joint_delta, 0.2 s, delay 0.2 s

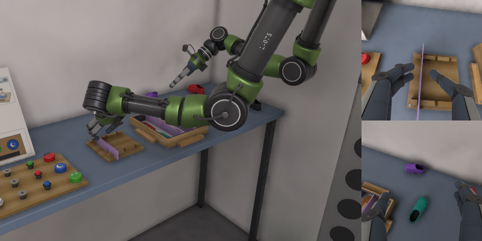R joints 13 4 101 45 -82 57, 618 -245 132, 67 -3 -74, 9 -99 11, 126, tips 0 -75 146, 12 74 147, -12 74 147. L joints 15 13 79 52 -91 43, 634 235 70, 56 -20 -81, -33 -94 0, 30, tips 0 24 146, 12 -23 147, -12 -23 146. Torso joints 688. Base. Camera -73 990 594, 44 -79 -42, -87 -50 4

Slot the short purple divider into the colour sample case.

Ri500500500m500500500 L499510431500533458484t500492500i500507500m500506500 B500500500
